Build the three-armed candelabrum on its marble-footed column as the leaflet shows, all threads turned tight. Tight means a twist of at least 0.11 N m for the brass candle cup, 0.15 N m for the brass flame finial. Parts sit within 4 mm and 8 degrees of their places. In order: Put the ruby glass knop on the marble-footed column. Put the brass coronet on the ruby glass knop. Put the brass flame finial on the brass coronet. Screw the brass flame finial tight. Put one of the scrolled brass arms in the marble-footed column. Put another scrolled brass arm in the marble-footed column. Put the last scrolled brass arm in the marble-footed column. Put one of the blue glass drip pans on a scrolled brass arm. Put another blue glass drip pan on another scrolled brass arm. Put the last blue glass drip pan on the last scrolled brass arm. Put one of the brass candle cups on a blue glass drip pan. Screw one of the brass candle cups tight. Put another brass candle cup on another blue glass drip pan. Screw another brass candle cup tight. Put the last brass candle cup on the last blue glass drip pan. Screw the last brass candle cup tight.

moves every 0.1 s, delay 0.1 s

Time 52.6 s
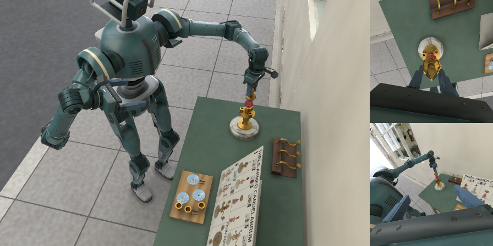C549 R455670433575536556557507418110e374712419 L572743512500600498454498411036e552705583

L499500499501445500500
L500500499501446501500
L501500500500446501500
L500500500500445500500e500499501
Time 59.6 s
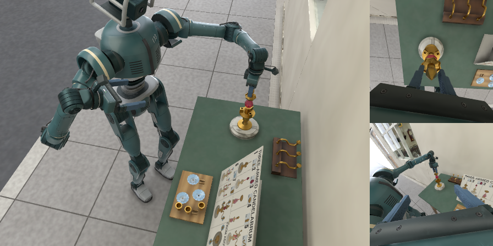C549 R455670433575536556557507418110e374712419 L572743511500600499474499403036e552706582

L500500500500446501500
L500501500500445500500
L500500500500445500500e500500501
L500500500501446501500
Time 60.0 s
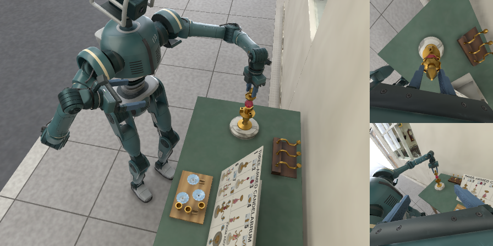C549 R455670433575536556557507418110e374712419 L572743511500600498554499416036e551708582

L501500500500452501500
L501500500500464500483
L500500500500494500500
L499500500500524500500
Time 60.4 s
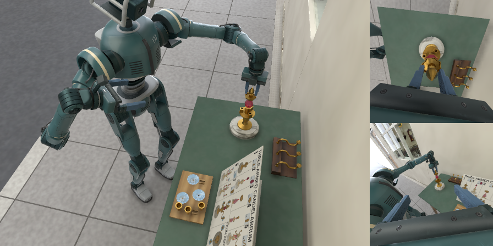C549 R455670433575536556557507418110e374712419 L572743511500600499596499471027e551708582

L499500500500543500500
L499500500500553500500
L499500500500556500500
L499500500500555499490
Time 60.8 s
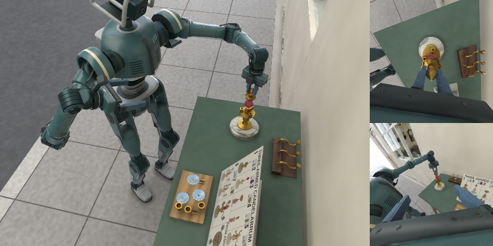C549 R455670434575536556557507418110e374712419 L572743511500600499566499425025e551707582

L499500500500555499500
L499500500500555500500
L499500500500555500500
L499500500499555500500
